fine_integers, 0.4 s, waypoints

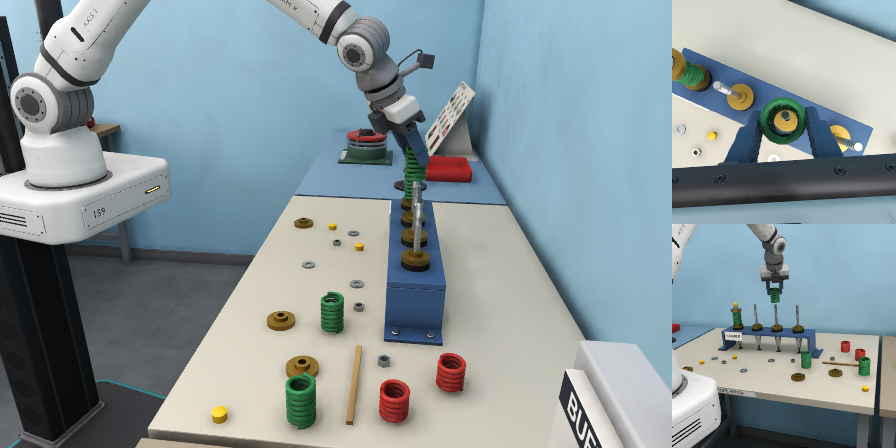R 753 161 280, 37 33 -87, 67 -75 0, 41. Base. Camera 928 -724 507, -32 87 -38, 94 35 1
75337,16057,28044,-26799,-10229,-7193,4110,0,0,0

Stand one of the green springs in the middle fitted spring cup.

76005,16531,20475,-26760,-10173,-7307,2615,8,0,0
